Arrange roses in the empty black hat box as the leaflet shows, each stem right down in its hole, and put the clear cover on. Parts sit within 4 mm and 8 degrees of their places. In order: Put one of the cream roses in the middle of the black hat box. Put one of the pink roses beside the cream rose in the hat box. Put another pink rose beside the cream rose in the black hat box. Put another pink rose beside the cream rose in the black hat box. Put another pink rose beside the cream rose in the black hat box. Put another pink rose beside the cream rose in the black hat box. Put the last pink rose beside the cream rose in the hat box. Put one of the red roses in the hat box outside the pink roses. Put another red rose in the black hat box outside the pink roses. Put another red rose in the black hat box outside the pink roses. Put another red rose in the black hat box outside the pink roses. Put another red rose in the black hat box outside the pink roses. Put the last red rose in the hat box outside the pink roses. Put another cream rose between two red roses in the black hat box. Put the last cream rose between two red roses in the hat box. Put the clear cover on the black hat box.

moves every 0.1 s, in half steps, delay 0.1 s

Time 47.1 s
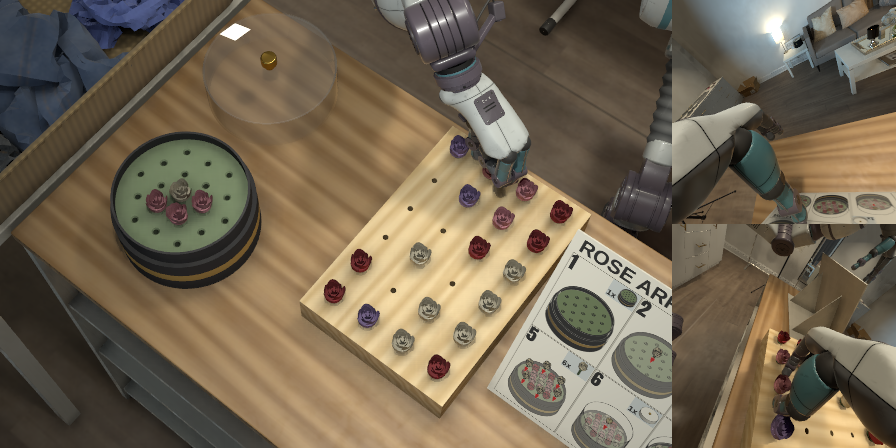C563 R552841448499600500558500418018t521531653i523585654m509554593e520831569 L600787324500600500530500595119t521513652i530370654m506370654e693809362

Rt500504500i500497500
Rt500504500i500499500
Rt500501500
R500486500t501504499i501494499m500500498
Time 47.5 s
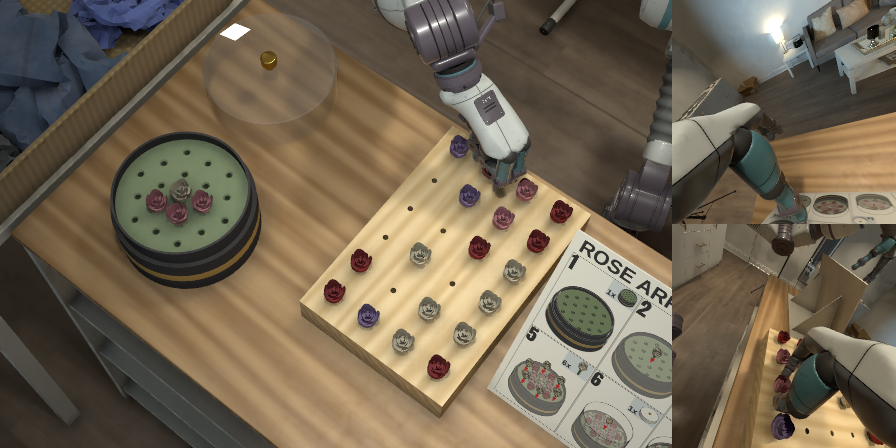C563 R552841448499600500558500418015t521534653i523584655m509554593e520831569 L600787324500600500530500595119t521513652i530370654m506370654e693809362

R500464500t501508498i502490498m500499496
R500434500t501509498
R500410500t500510498i501490498m500500496
R486398499500508500500m500500496
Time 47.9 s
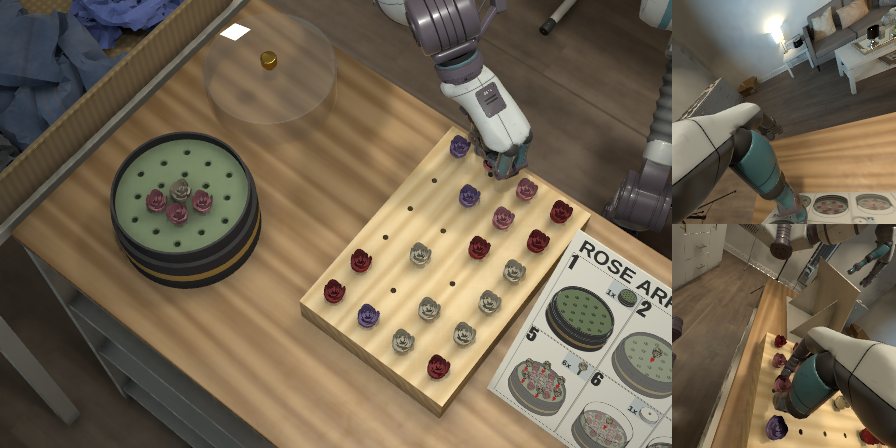C563 R552832448499600500558500418013t522534653i524582655m509553589e516827565 L600787324500600500530500595119t521513652i530370654m506370654e693809362

R460402497502522498500t501510498m500500496e474460476
R432420496502532498500m500500496e483468487
R408444494500534498500
R392468493500534500500m500500496
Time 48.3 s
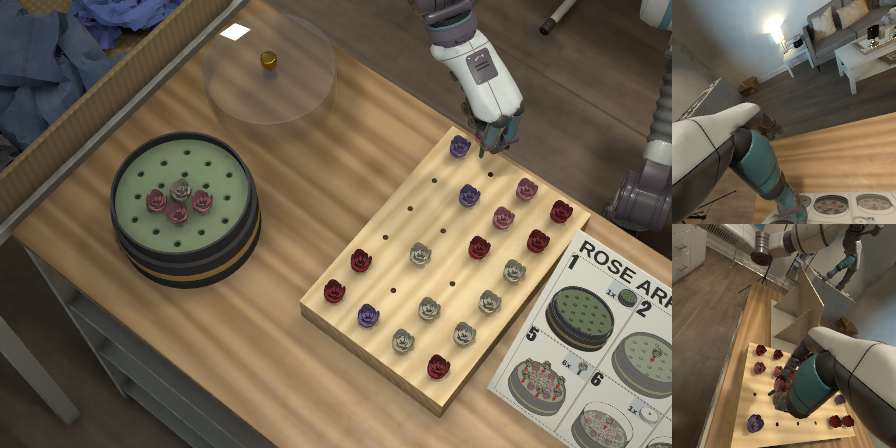C563 R543814447500600500545500411013t521535653i523582655m509554584e512822561 L600787324500600500530500595119t521513652i530370654m506370654e693809362

R384484492500534500500
R382496492502536502500
R382500492502536502500m500501498
R384502490502536502500e499492506
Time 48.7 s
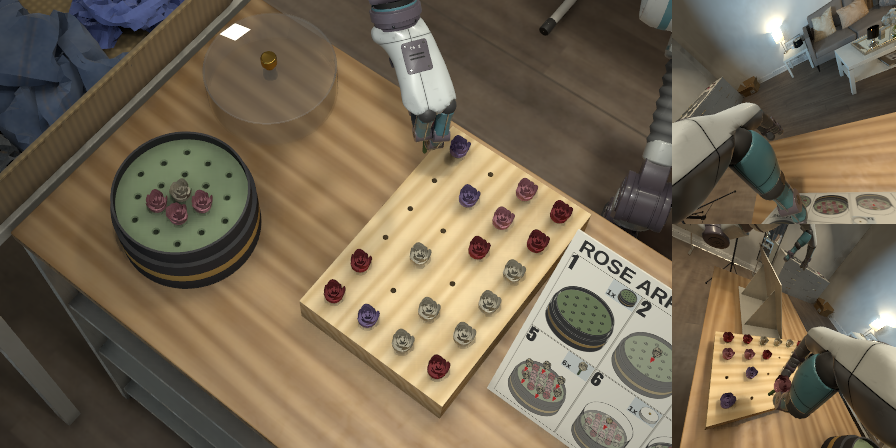C563 R521810446500600500522500403013t521535653i523582655m509554580e512822561 L600787324500600500530500595119t521513652i530370654m506370654e693809362

R384504490500534502500e498490500
R382504492500534504500e496486498
R382502492500534504500e494486496
R382502492500536504500e493482493
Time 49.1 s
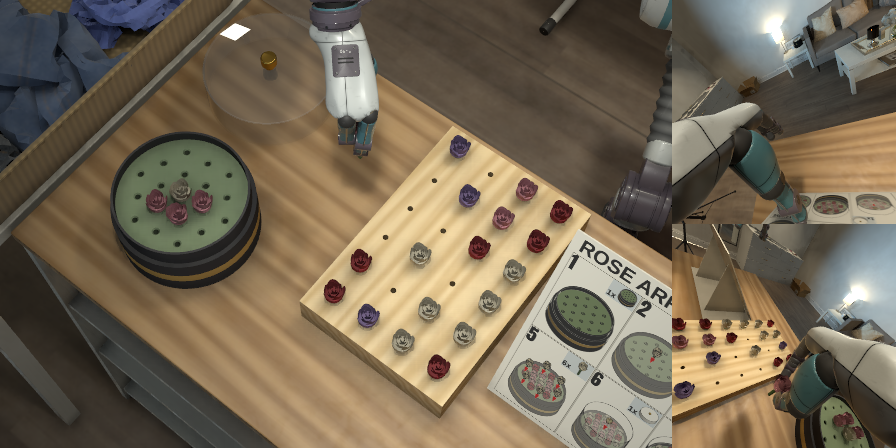C563 R498810444501600500499500400013t521535653i523582655m509555579e512819561 L600787324500600500530500595119t521513652i530370654m506370654e693809362

R382502490500536502500
R382504492500536502500
R382502490500534504500
R384502492502534504500
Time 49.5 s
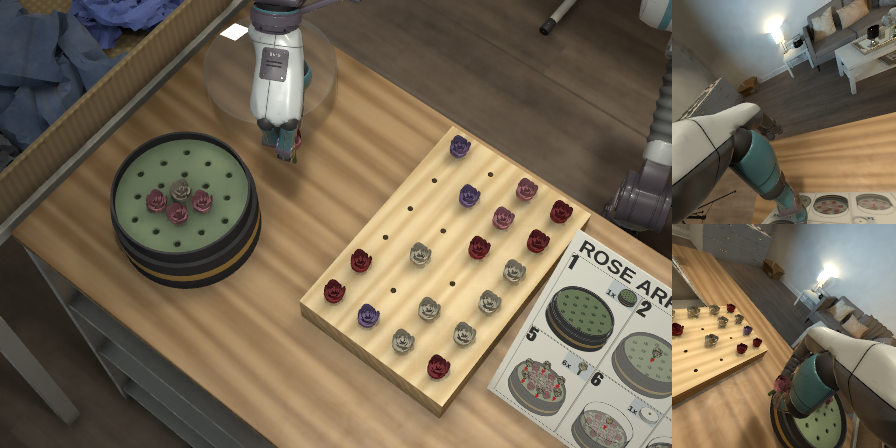C563 R475810442501600500475501403013t521535653i523582655m509555579e509814557 L600787324500600500530500595119t521513652i530370654m506370654e693809362

R384502492502536504500
R392502493500534504500
R408502492500528504500
R436506497500518504500
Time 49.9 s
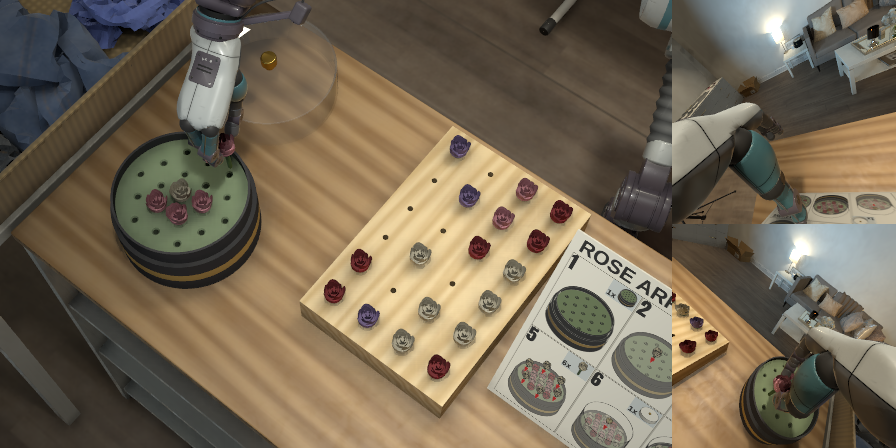C563 R453810440501600500454501411013t521535653i523582655m509555579e506808553 L600787324500600500530500595119t521513652i530370654m506370654e693809362

R468514497500510504500
R492516499
R500510500
hold
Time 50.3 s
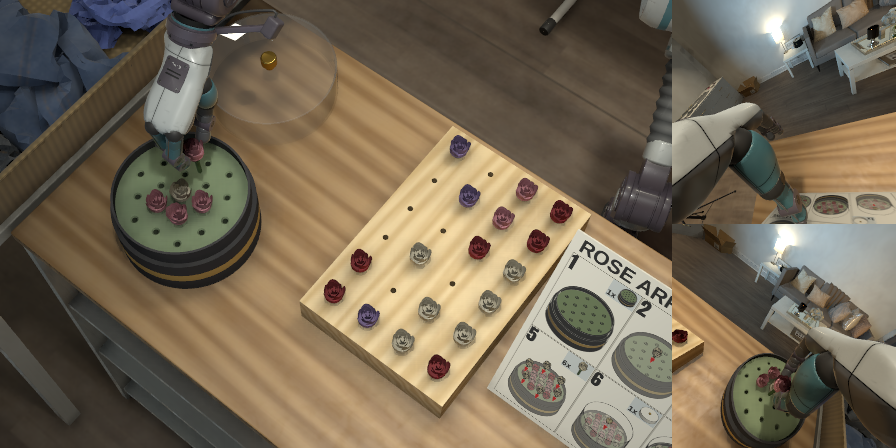C563 R447812439500600500448500414013t521535653i523582655m509555579e506808552 L600787324500600500530500595119t521513652i530370654m506370654e693809362

hold
hold
R502514500e503498508
R504528502
R502540504
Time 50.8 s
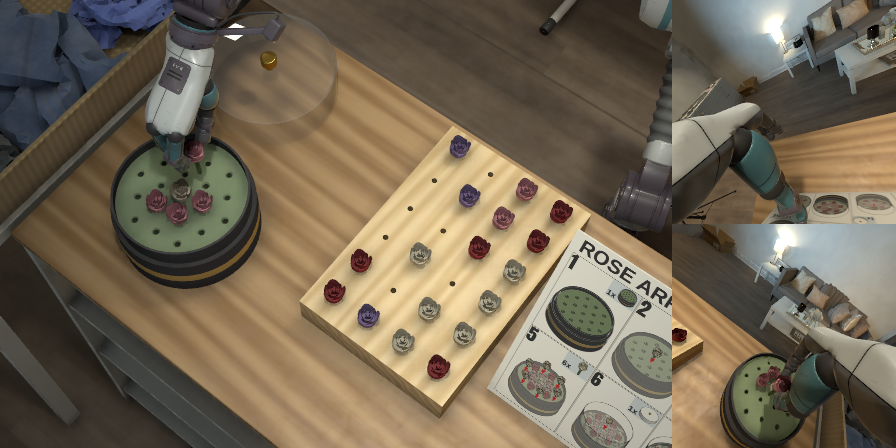C563 R447814439499600500448500414013t521535653i523582655m509555579e507808554 L600787324500600500530500595119t521513652i530370654m506370654e693809362

R500542502
R500542500
R500542500
R500538500
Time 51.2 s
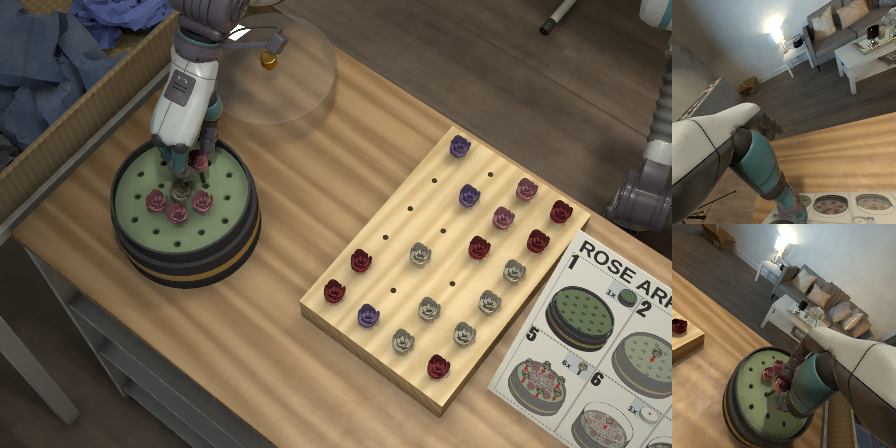C563 R447822440499600500448500414013t521535653i523582655m509555579e508812556 L600787324500600500530500595119t521513652i530370654m506370654e693809362

R500532500
R500520500
hold
hold
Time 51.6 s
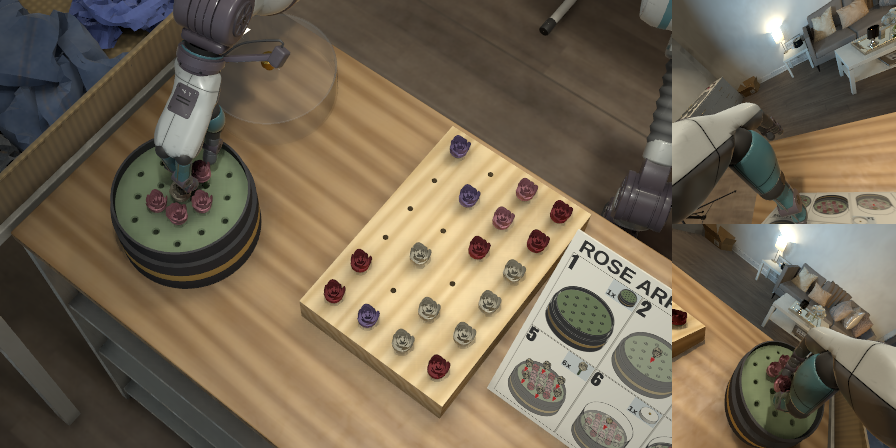C563 R447828440500600500448500414013t521535653i523582655m509555579e509813557 L600787324500600500530500595119t521513652i530370654m506370654e693809362

hold
R500498500t501505499i501495499
Rt499500500i500499500
R500498500t500499500i500501500
hold
Rt500499500i500501500
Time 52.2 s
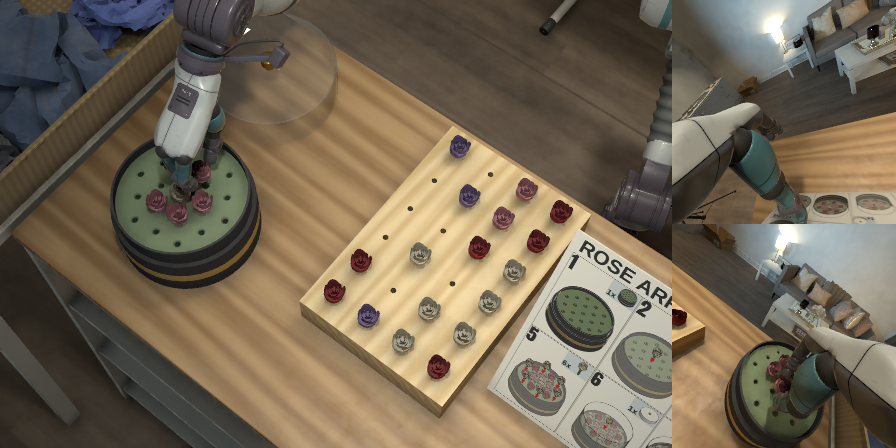C563 R447827440499600500448500414016t521533653i523584655m509555579e509813557 L600787324500600500530500595119t521513652i530370654m506370654e693809362

Ri500501500
Rt500495500i499505500m500500501
R502496500t500492500i499508500m500499507
R510478499m500500507
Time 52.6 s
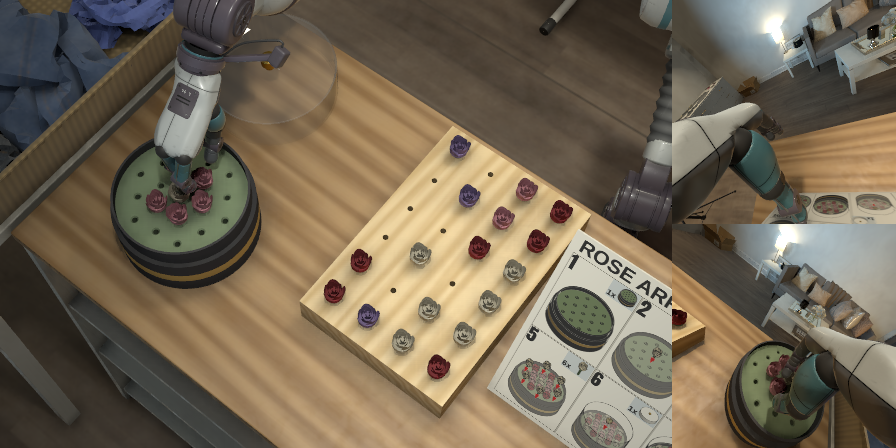C563 R447827440499600500448500414022t521528653i522588655m509554581e509813557 L600787324500600500530500595119t521513652i530370654m506370654e693809362

R524462496500498500500i499505500m500500508
R559464491500490500500i500501500m500500507
R595480488500482500500m500500506
R616494486500476500500e510512519
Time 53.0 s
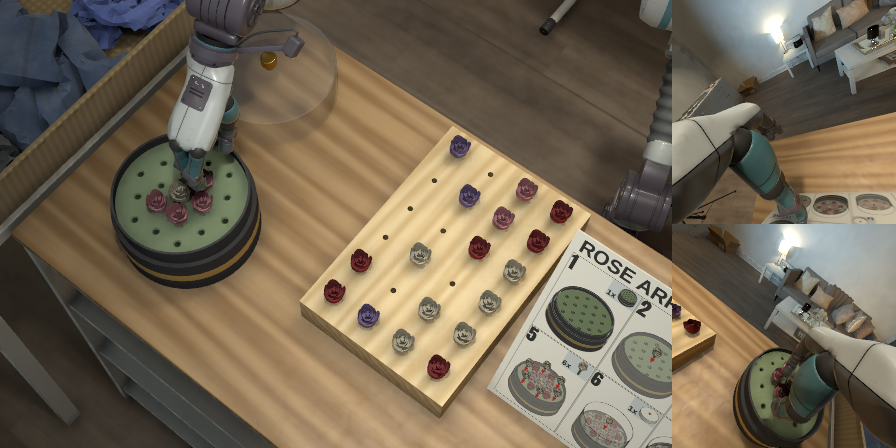C563 R458821438499600500453500411028t521524653i522592655m509554591e509814557 L600787324500600500530500595119t521513652i530370654m506370654e693809362

R622502484500472498500e510510519
R622508484502470498500
R622508484500470498500
R622508484500472498500
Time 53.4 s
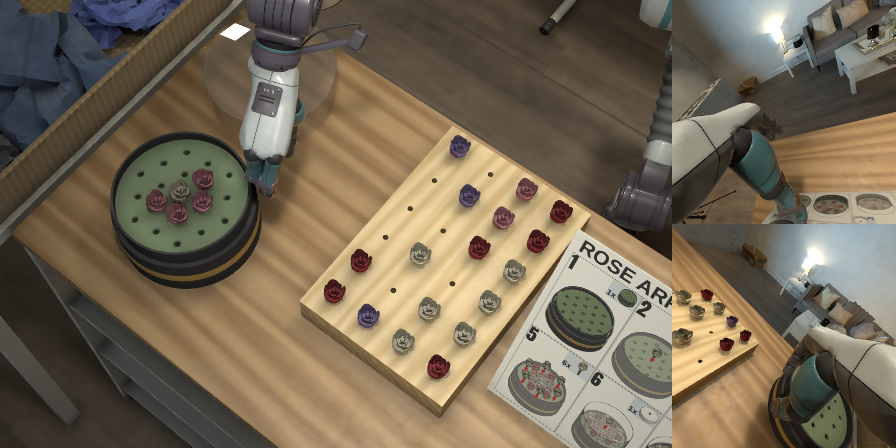C563 R482822436498600500471500404028t521524653i522592655m509554592e511817561 L600787324500600500530500595119t521513652i530370654m506370654e693809362

R622510484500472498500
R622514484500470496500
R622518484500470496500
R620518484500470498500e498494498
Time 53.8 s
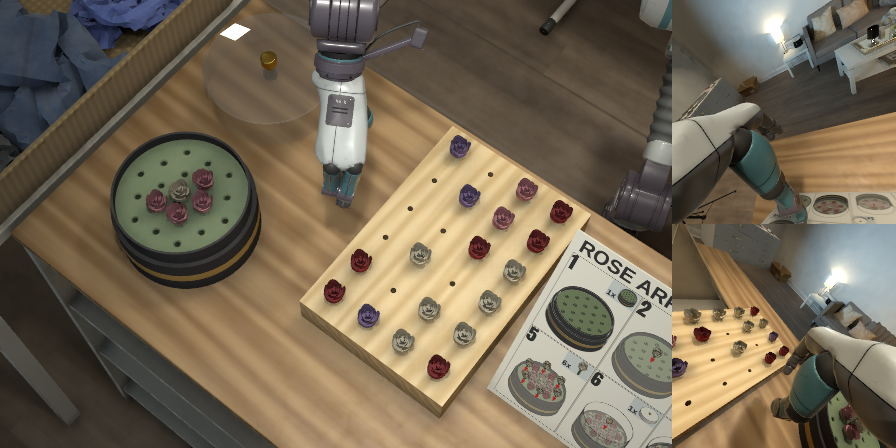C563 R506825433499600501490500400028t521524653i522592655m509554592e512819561 L600787324500600500530500595119t521513652i530370654m506370654e693809362

R622518484500470498500e496490498
R622518484500470498500e493486491
R622518484500470496500e489486485
R620518484500470498500e487480483
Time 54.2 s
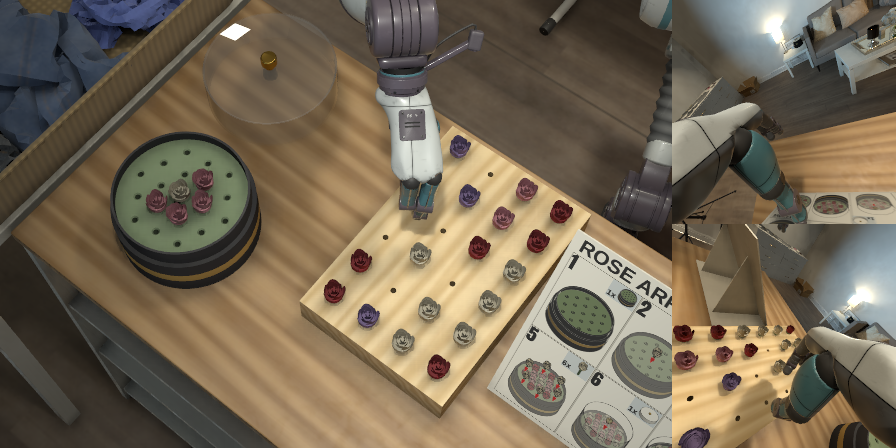C563 R530828430498600501511501401028t521524653i522592655m509554592e510816559 L600787324500600500530500595119t521513652i530370654m506370654e693809362

R620518484498470498500e486474475
R612516485498474498500e484468475
R597518488500476496500
R561512491
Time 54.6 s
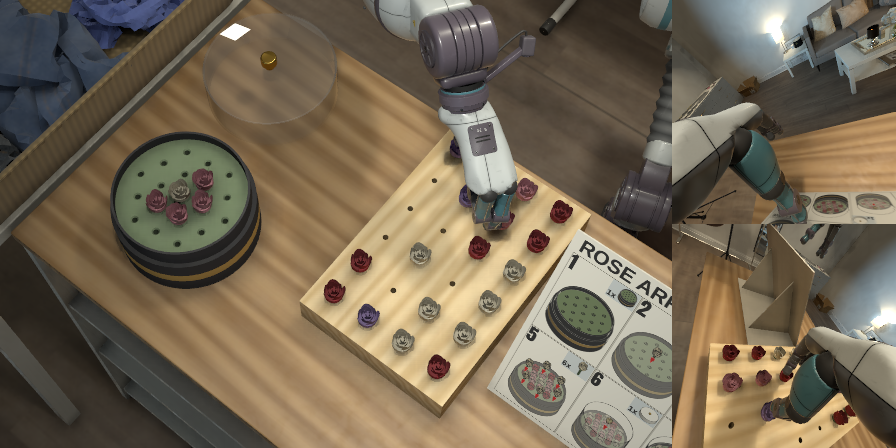C563 R552832428498600500528501404028t521524653i522592655m509554592e507810554 L600787324500600500530500595119t521513652i530370654m506370654e693809362

R524512496
R504510498
hold
R500504500
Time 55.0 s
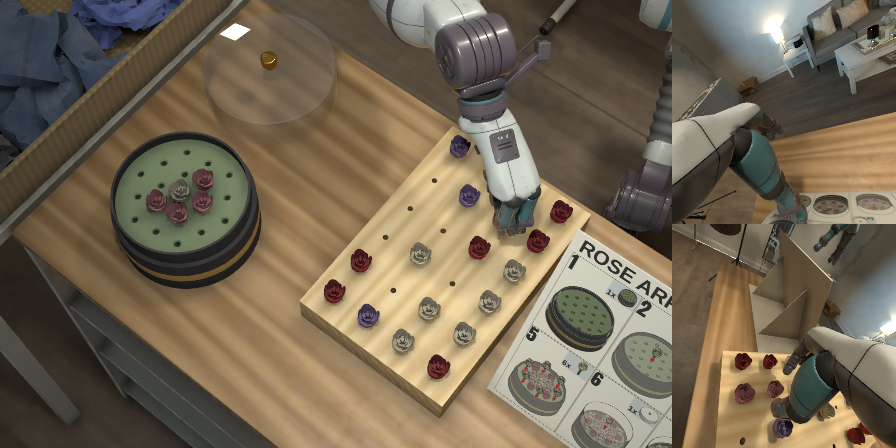C563 R555833427500600500531500405028t521524653i522592655m509554592e507809553 L600787324500600500530500595119t521513652i530370654m506370654e693809362

hold
hold
hold
R500516500t500502500i500497500
R500532498t500505500i500494500
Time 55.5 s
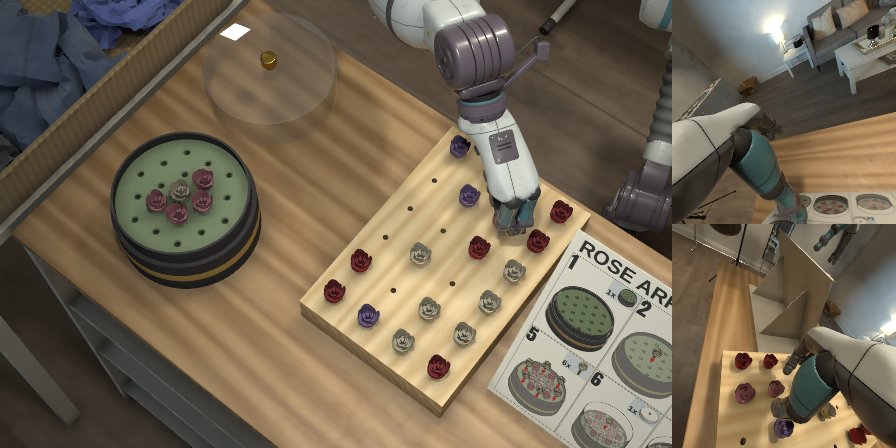C563 R555834427500600500531500405028t521525653i522592655m509554592e507810554 L600787324500600500530500595119t521513652i530370654m506370654e693809362

R500536498t500505500i500494500
R498528500t500505500i501494500
R500516500t500504500i501494500
R500508500t500504500i501494500
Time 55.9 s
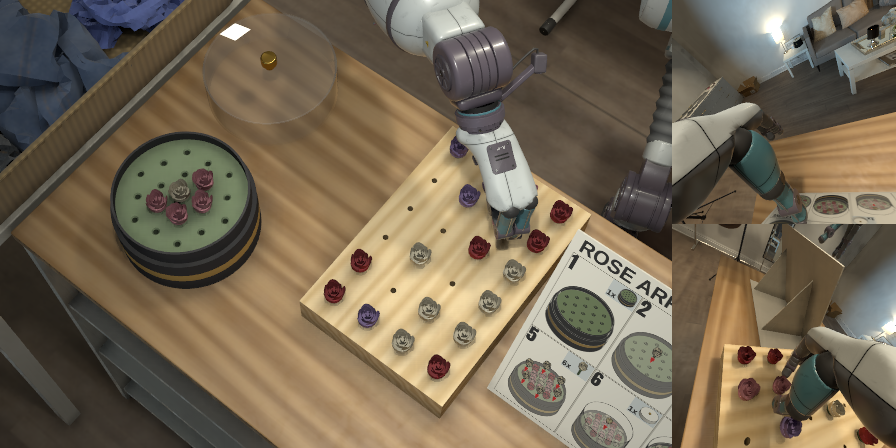C563 R555840427500600500531500405018t521531653i523584655m509554592e508811555 L600787324500600500530500595119t521513652i530370654m506370654e693809362

Rt500504500i501494500
Rt500502499i500497499
Rt501505499i501493498m500500498
Rt501509498i501490497m500499496
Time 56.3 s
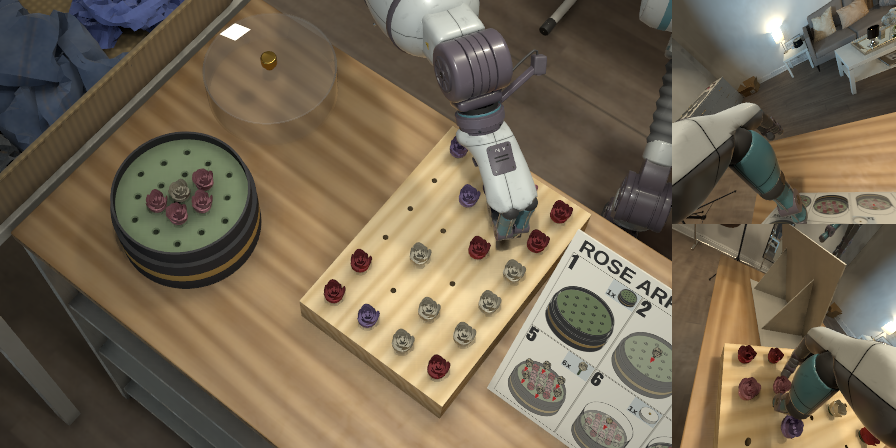C563 R555841427500600500531500405016t521532653i523581655m509554592e508811555 L600787324500600500530500595119t521513652i530370654m506370654e693809362

Rt501510498i501490498
R500488502t501511498i501489498m500500496
R500464502m500500496
R500434500i502489497m500500496
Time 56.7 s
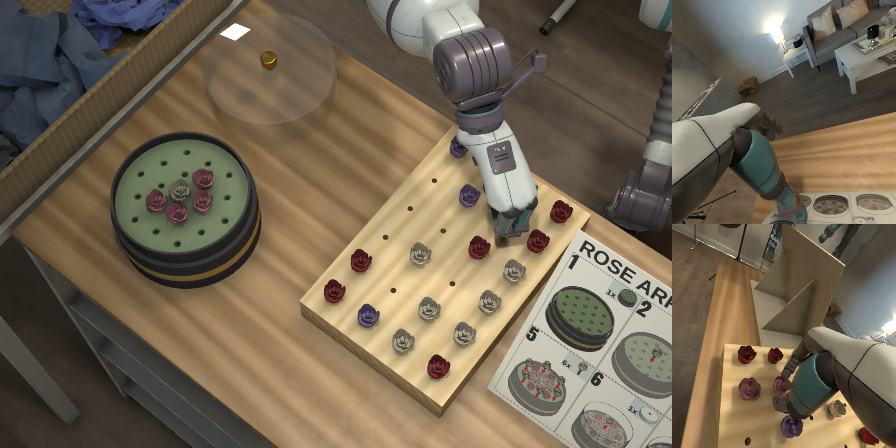C563 R555838427500600500531500405014t521533653i523581655m509554587e507811555 L600787324500600500530500595119t521513652i530370654m506370654e693809362

R500406500m500500496
R486396503500508500500
R463400507500522500500m500500496
R433420510502532500500
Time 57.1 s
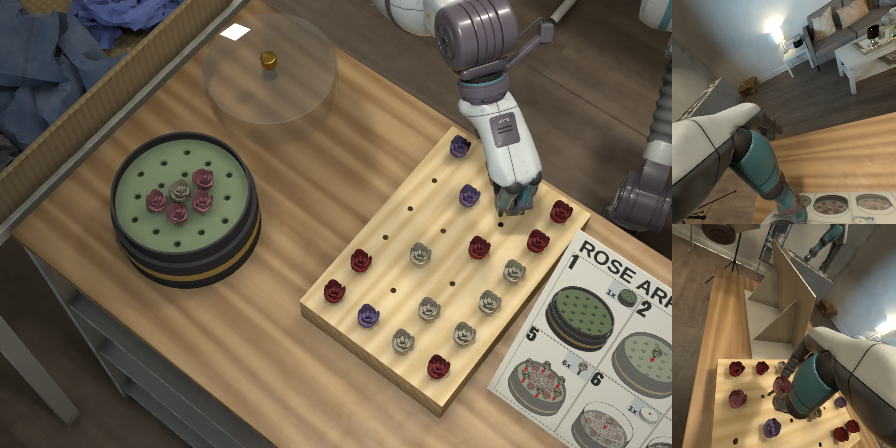C563 R552819427500600500525500403014t521533653i523581655m509554582e505808551 L600787324500600500530500595119t521513652i530370654m506370654e693809362

R408444514502536500500
R392468517502538500500m500502498e510514523
R386486518500538500500e514522525
R384496518500538500500
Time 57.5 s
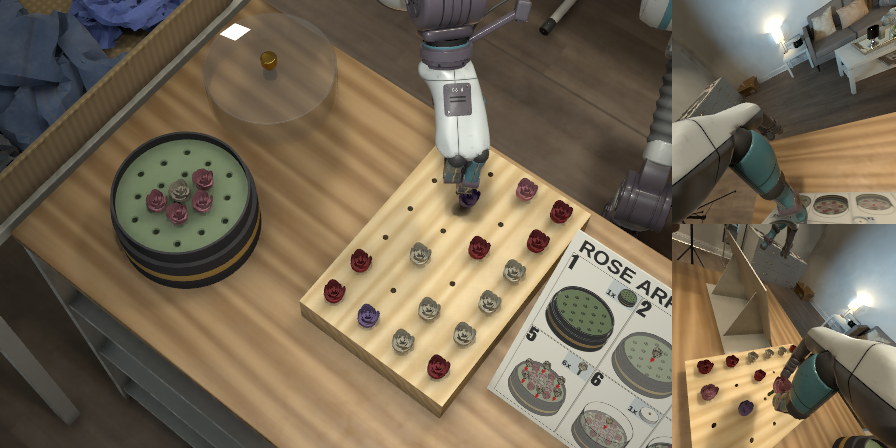C563 R532810430500600500500500400015t521533653i523581655m509556579e507810554 L600787324500600500530501595119t521513652i530370654m506370654e693808362

R384502518502538502500
R382500518502538502500
R384502518502538502500
R384502518500538502500
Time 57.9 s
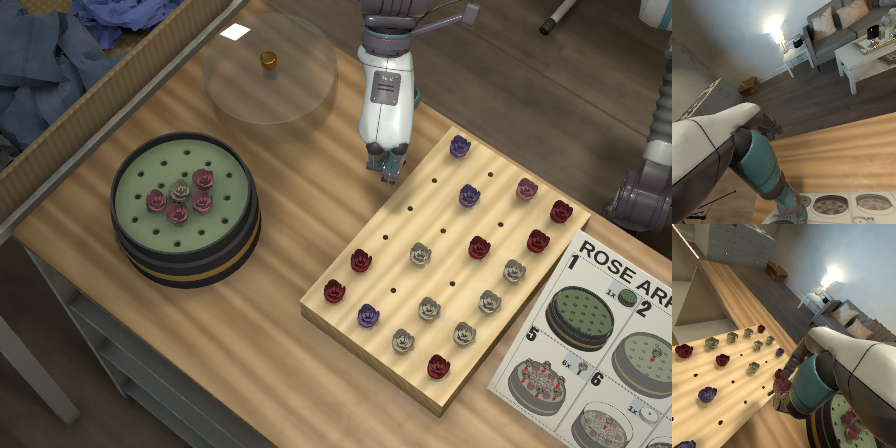C563 R509810434501600500474501403015t521533653i523581655m509556579e509815557 L600787324500600500530500595119t521513652i530370654m506370654e693809362

R384502518500538502500e503500506
R382502518502538502500e501496506
R382502518502538502500e500492504
R382502518502538504500
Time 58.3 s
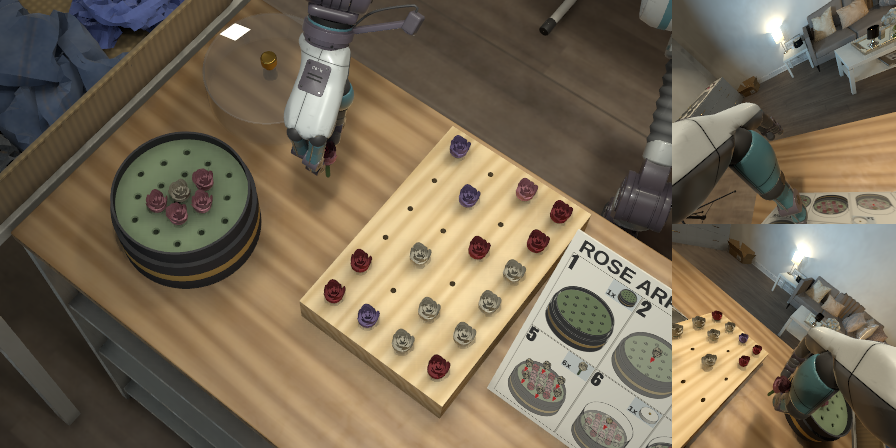C563 R486810437501600500450501413015t521533653i523581655m509556579e509814558 L600787324500600500530500595119t521513652i530370654m506370654e693809362

R384504518502538504500
R384502518500538504500
R384502518500538502500
R384502518502538502500
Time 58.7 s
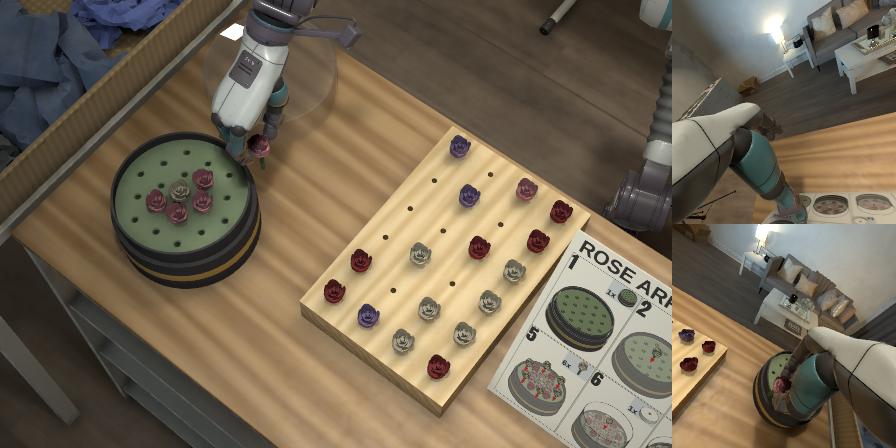C563 R463810441501600500430501429015t521533653i523581655m509556579e508812556 L600787324500600500530500595119t521513652i530370654m506370654e693809362

R384502518502538502500
R392502517502536504500
R408504514500530504500
R437506509500522504500e495478494
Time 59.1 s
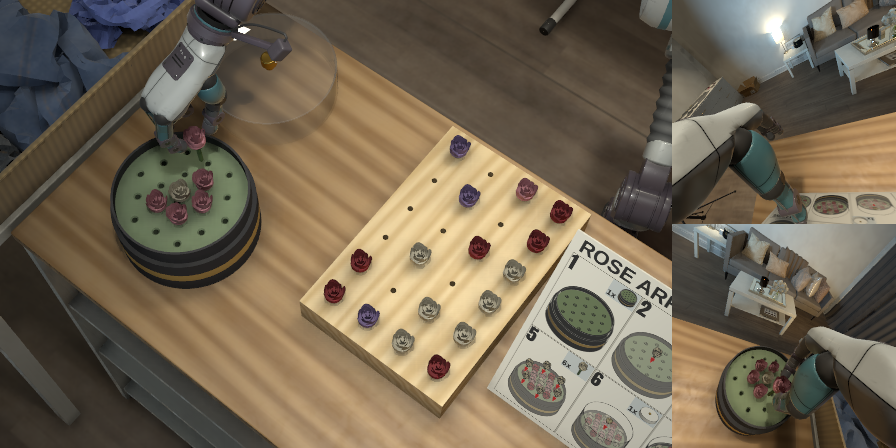C563 R442810444502600500415502447015t521533653i523581655m509556579e506807552 L600787324500600500530500595119t521513652i530370654m506370654e693809362

R467512505e500490502
R492516501
hold
R500504500
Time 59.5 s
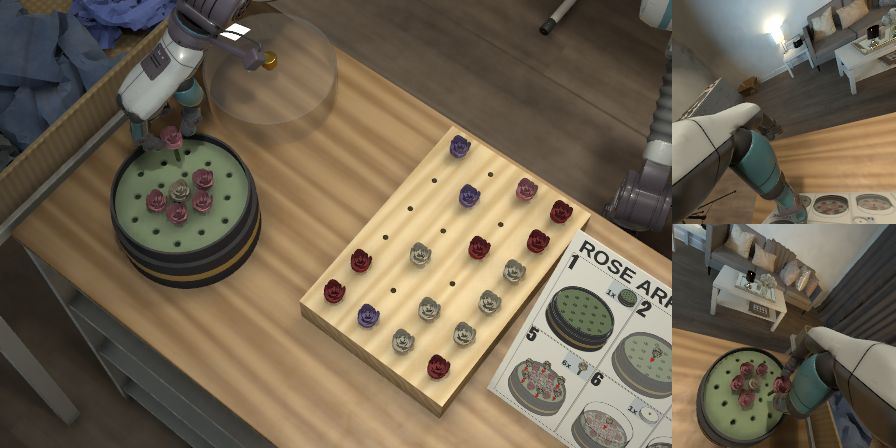C563 R439812444500600500413500451015t521533653i523581655m509556579e506806552 L600787324500600500530500595119t521513652i530370654m506370654e693809362

hold
hold
R502514500
R502528500t502511497
R502538500
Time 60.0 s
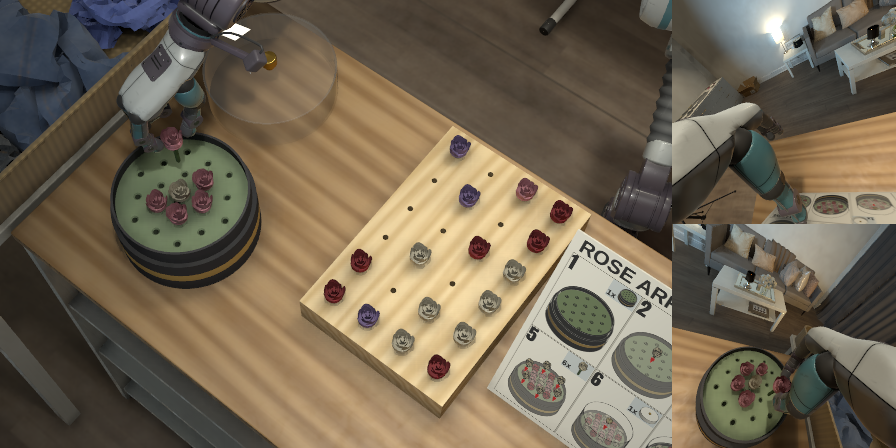C563 R439814444500600500413500451015t521533653i523581655m509556579e506807553 L600787324500600500530500595119t521513652i530370654m506370654e693809362

R500540500
R500550500
R500558500
R500556500
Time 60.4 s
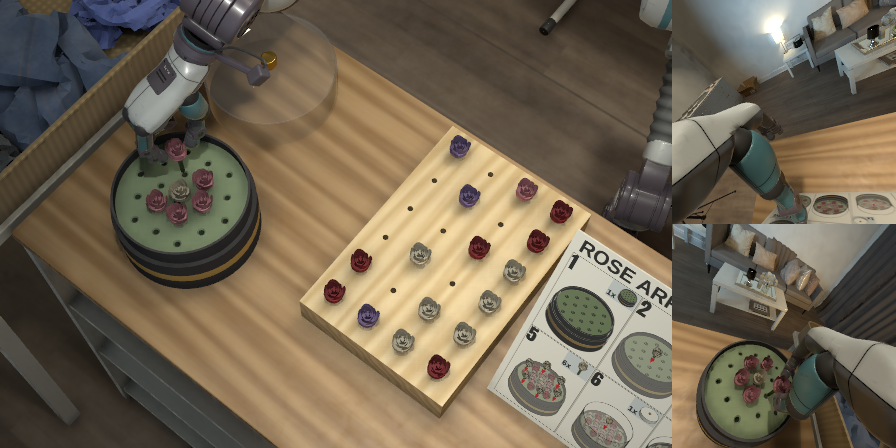C563 R439823445500600501413500451015t522533653i523581655m509556579e508810555 L600787324500600500530500595119t521513652i530370654m506370654e693809362

R500544500
R500526500
hold
hold
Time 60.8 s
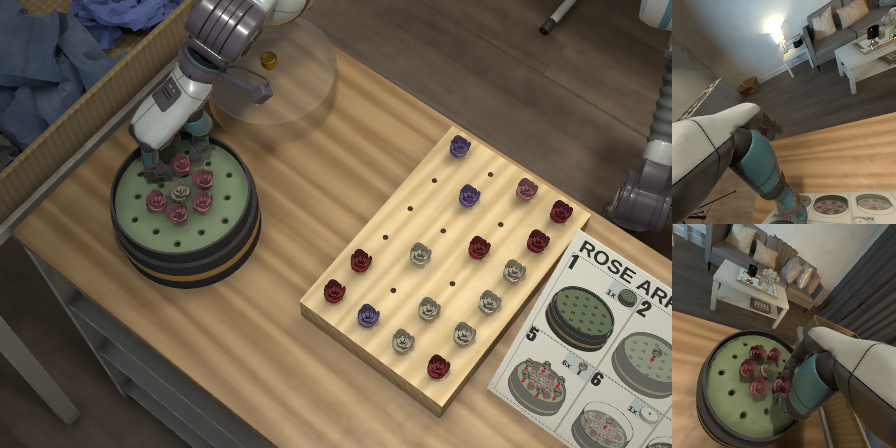C563 R439831444500600500413500451015t522533653i523581655m509556579e508812557 L600787324500600500530500595119t521513652i530370654m506370654e693809362

hold
Rt501505499i500495499
R500498500t500499500i500499500
Ri500501500
hold
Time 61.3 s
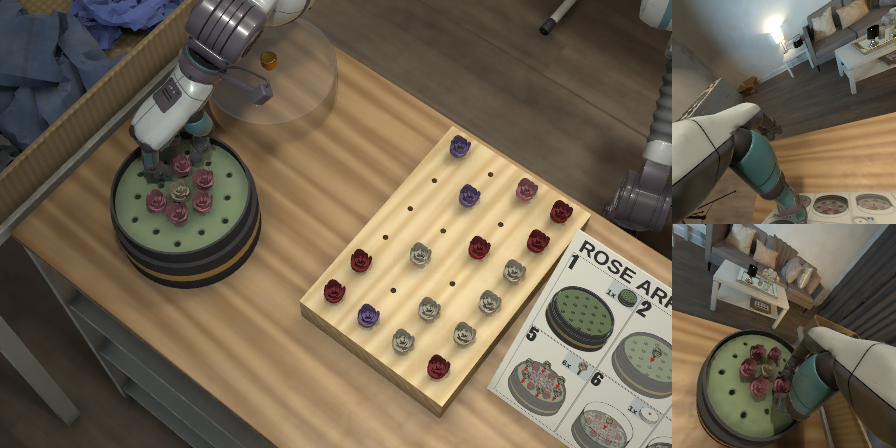C563 R439831445500600500413500451017t522531653i523581655m509556579e508812557 L600787324500600500530500595119t521513652i530370654m506370654e693809362

Rt500499500i500501500
Ri500501500
Rt500495500i499505500m500500501
R500498500t500492500i499509500m500499506
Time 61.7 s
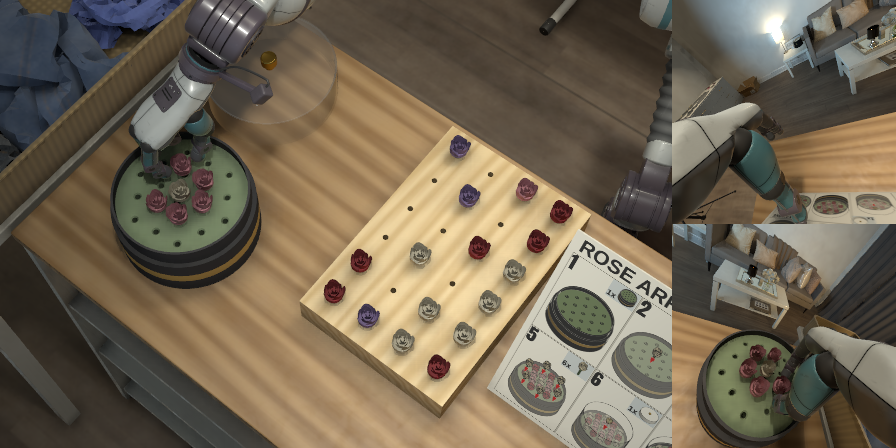C563 R439830445500600500413500451020t521529653i523584655m509556579e508812557 L600787324500600500530500595119t521513652i530370654m506370654e693809362

R500478500t500494500m500498509
R504456500500498500500t500498500m500498509
R526448498500490500500m500500507
R552458496502478500500m500501505
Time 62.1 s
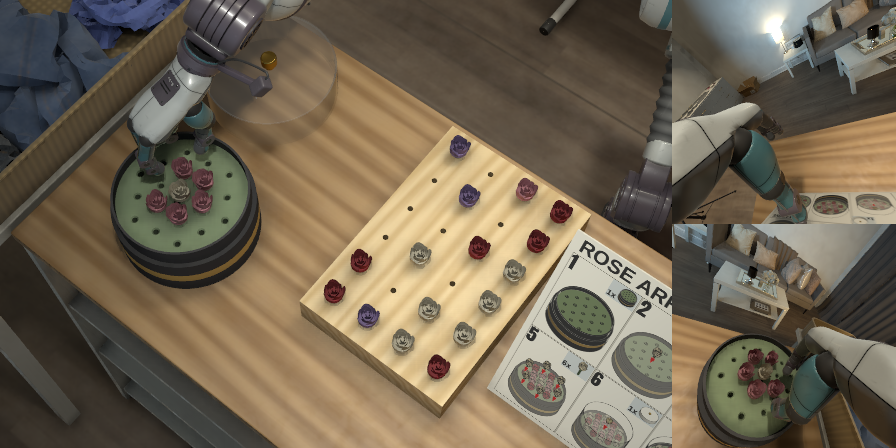C563 R440824444500600500414500449028t521524653i522592655m509554590e508812556 L600787324500600500530500595119t521513652i530370654m506370654e693809362

R571478496502468500500e510514519
R579492497500462500500e514520523
R581500497500460500500e516524525
R581500495500458498500
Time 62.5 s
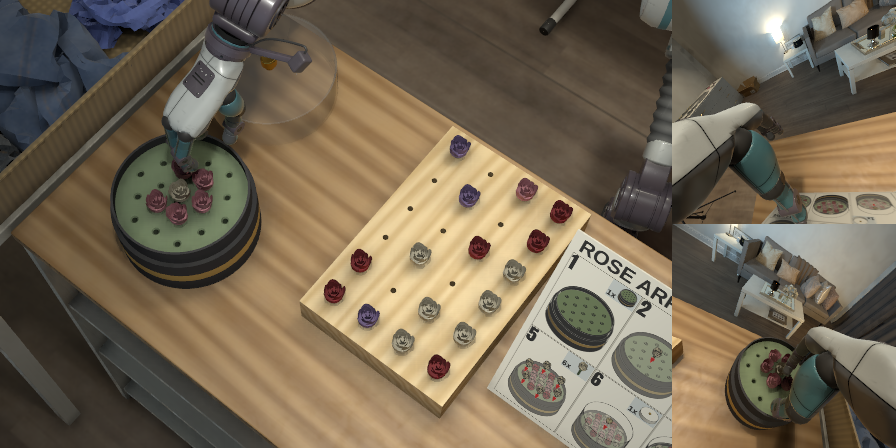C563 R455821444499600501428500430029t521524653i522592655m509555592e510815560 L600787324500600500530500595119t521513652i530370654m506370654e693809362

R579502495500458498500
R579502493500460498500
R581504495500460498500
R581504495500458498500
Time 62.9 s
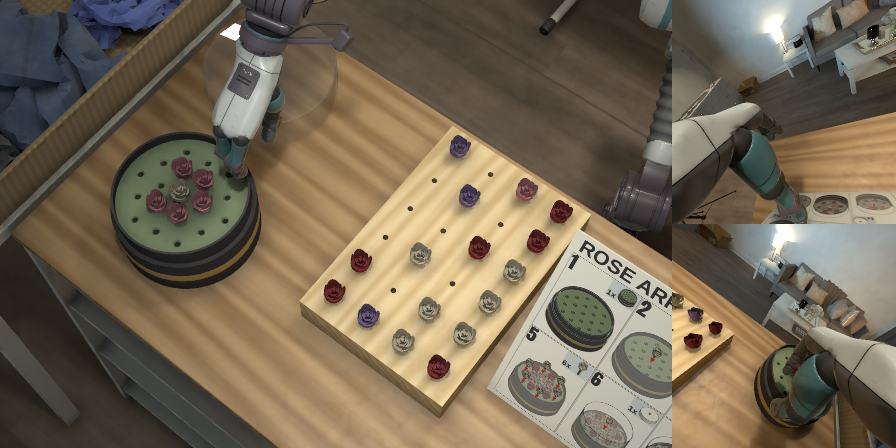C563 R471821443498600501450500413029t521524653i522592655m509555592e513820562 L600787324500600500530500595119t521513652i530370654m506370654e693809362

R581504495498458498500
R581506495498460498500
R581506495500460496500e505508506
R579508495500460496500e504502504
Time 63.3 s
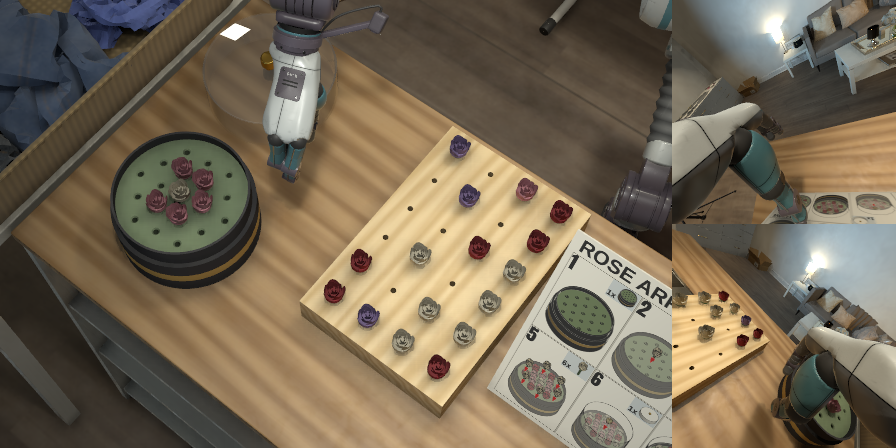C563 R487822442498600500476500403029t521524653i522592655m509555592e514823564 L600787324500600500530500595119t521513652i530370654m506370654e693809362

R579508495500458498500e503500506
R581510497500458498500e504506504
R581508497500460498500
R581510495500460498500
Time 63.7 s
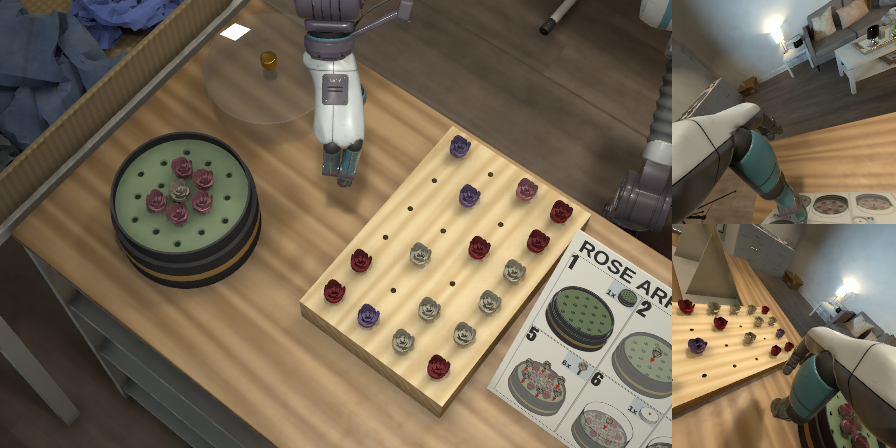C563 R503824442498600500504500400029t521524653i522592655m509555592e515824565 L600787324500600500530500595119t521513652i530370654m506370654e693809362

R579510495500460498500
R579510495500458498500
R581510495500458498500
R581512495500460498500
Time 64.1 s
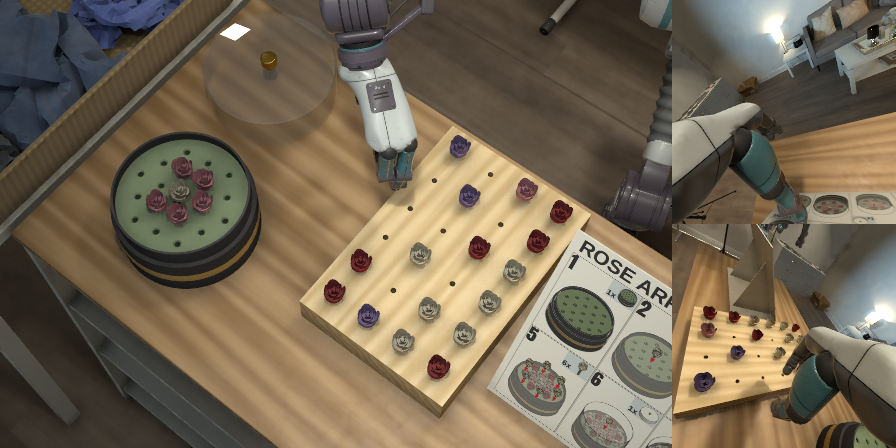C563 R518826441498600500532500405029t521524653i522592655m509555592e514824563 L600787324500600500530500595119t521513652i530370654m506370654e693809362

R581512495500460498500
R579510495500460498500
R579510495500458498500e485472483
R579510495500460498500
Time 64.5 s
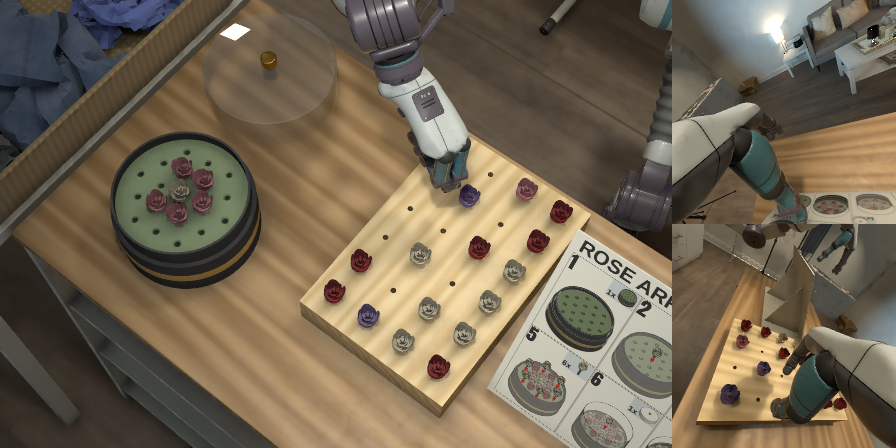C563 R534828440498600500557501417029t521524653i522592655m509555592e512822561 L600787324500600500530500595119t521513652i530370654m506370654e693809362

R581512495500460498500
R581510495500460498500
R581510495500458498500
R581510495500460498500
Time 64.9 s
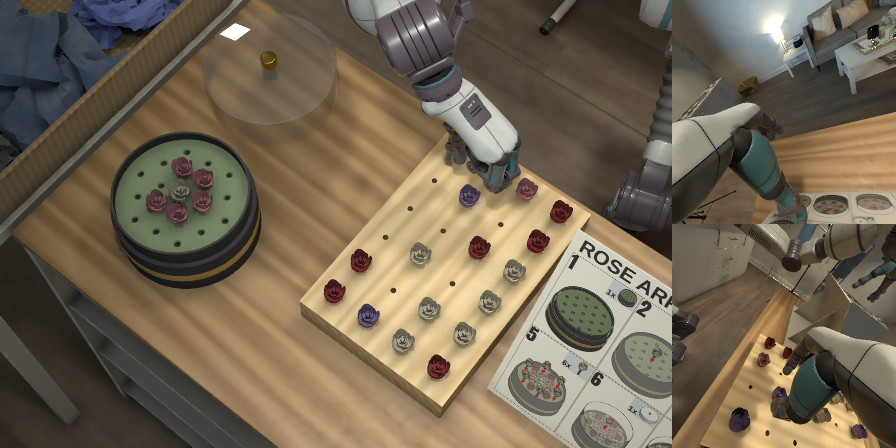C563 R550830439499600499577501436029t521524653i522592655m509555592e509816556 L600787324500600500530500595119t521513652i530370654m506370654e693809362

R579512495500460498500
R575512494500462500500
R550510496500474500500
R524510498500488498500
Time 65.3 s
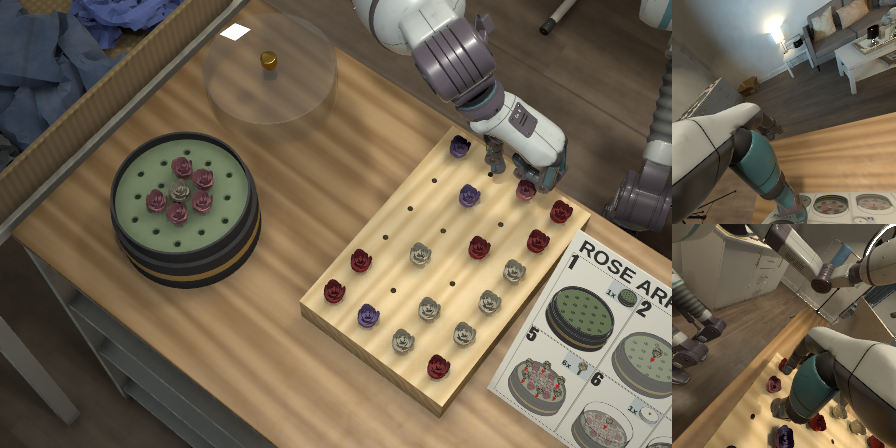C563 R564832439498600499590501457029t521524653i522592655m509555592e504807548 L600787324500600500530500595119t521513652i530370654m506370654e693809362

R504508500
R500508502500500498500
R498504500
hold
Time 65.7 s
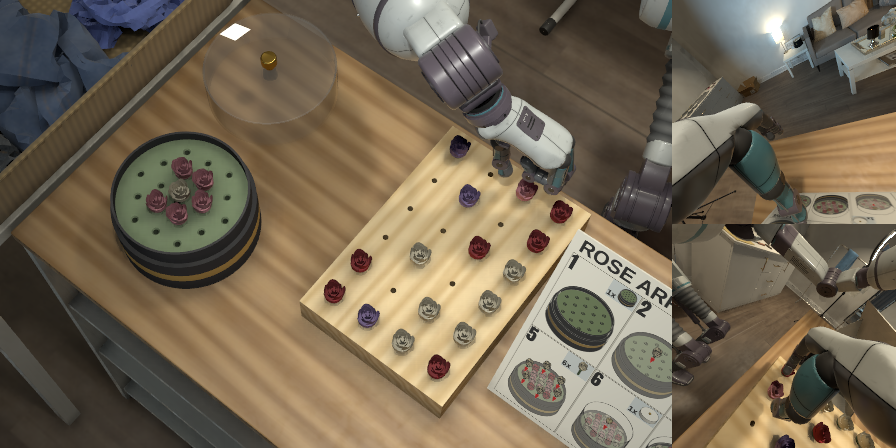C563 R564833439500600499591500458029t521524653i522592655m509555592e505807549 L600787324500600500530500595119t521513652i530370654m506370654e693809362

hold
hold
hold
R500516500t500503500i500495499
R500532498t500505500i500493499
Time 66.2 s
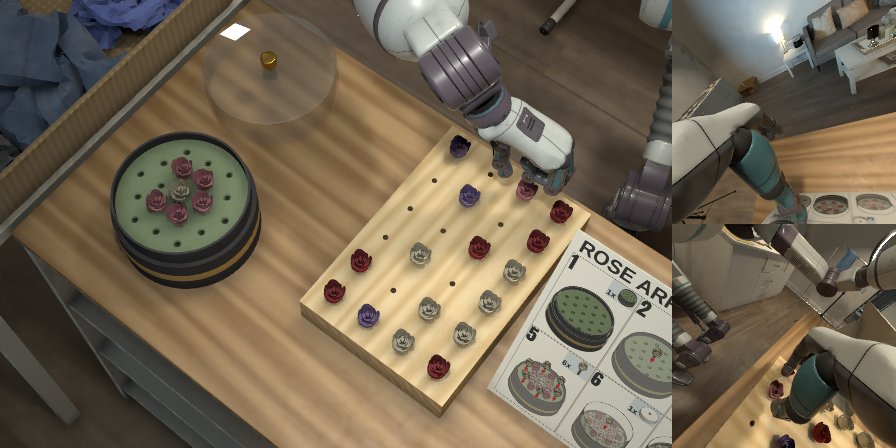C563 R564834439499600499591500458027t521525653i522591655m509555592e505807549 L600787324500600500530500595119t521513652i530370654m506370654e693809362

R500536500i500494500
R500528500t500504500
R500516500t500503500i501496500
Rt500503500i501495500
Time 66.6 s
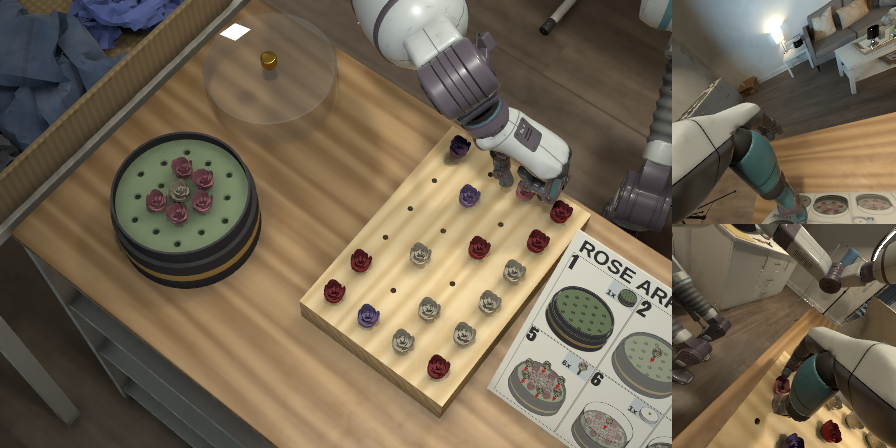C563 R564840439500600500591500458019t522530653i523584655m509555592e505809550 L600787324500600500530500595119t521513652i530370654m506370654e693809362

R500500500t500504500i501495500
Rt500504500i500499500
Rt500501500i500498500
Rt500504499i500494498m500500498
